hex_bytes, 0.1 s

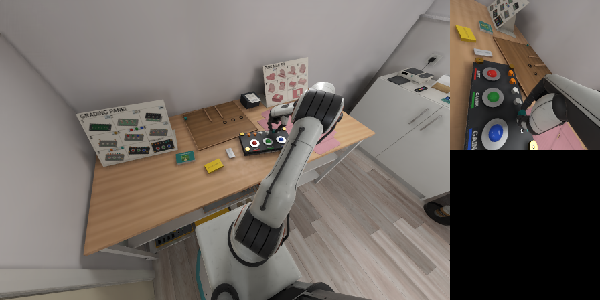R 311 659 698, 0 100 0, -87 0 50, 3, tips 21 49 177, 22 84 178, 9 63 92, -14 60 82, -31 58 74. Base. Camera 732, 0 78 63, 100 0 0

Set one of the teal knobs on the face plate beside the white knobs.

8037FB81B800800800FF4800800800800800800800800800800800800800800800800800800
